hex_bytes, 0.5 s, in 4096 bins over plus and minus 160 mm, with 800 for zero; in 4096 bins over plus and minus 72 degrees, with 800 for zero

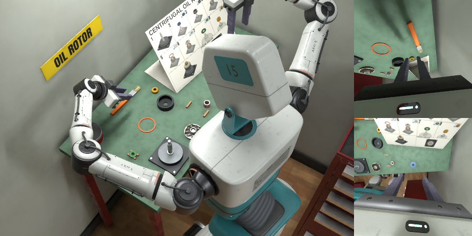R 182 1103 1164, 0 100 0, 72 0 70, 68. L -254 1320 1033, 40 76 51, -63 -18 76, 27. Base. Camera 2276, -3 82 57, 100 4 0

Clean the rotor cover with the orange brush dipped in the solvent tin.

80080080080080080078391996BA5D7787A56DBC95800800800
